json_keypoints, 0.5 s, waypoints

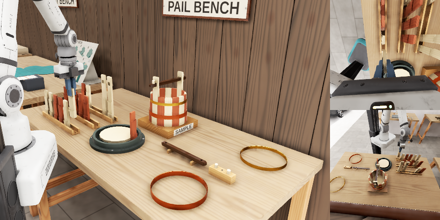R 431 -141 186, 1 -1 -100, 64 -77 1, 9. Base. Camera -790 -354 547, 93 -14 -35, -15 -99 1
{"arm": {"points": [430.0, -140.1, 305.8, 421.8, -129.6, 185.6, 440.2, -151.8, 185.9]}, "base": [0.0, 0.0, 0.000]}

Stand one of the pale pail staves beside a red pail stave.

{"arm": {"points": [388.6, -239.6, 314.8, 379.1, -240.1, 194.8, 399.1, -240.8, 194.9]}, "base": [0.1, 0.0, 0.000]}
